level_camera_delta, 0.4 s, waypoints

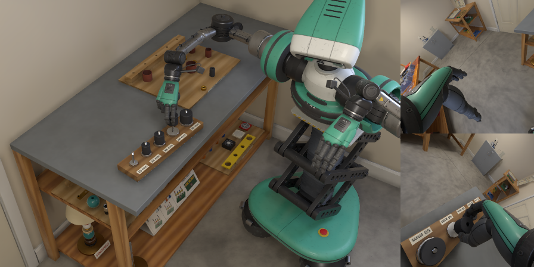R -96 1223 1455, -2 100 -1, -20 -1 -98, 37, tips 16 20 124, 24 72 125, 6 72 126, -10 43 56, -22 42 51. L 380 1029 1051, 0 100 0, 73 0 69, 96, tips 15 12 123, 21 -106 124, 4 -106 125, -13 -107 122, -28 -104 102. Base. Camera 1337, 0 67 74, 100 -1 0

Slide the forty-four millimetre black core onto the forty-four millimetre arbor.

R501538501501500501485t501514497i499493499m500492498r500500500l501499501 L500500500 B500500500
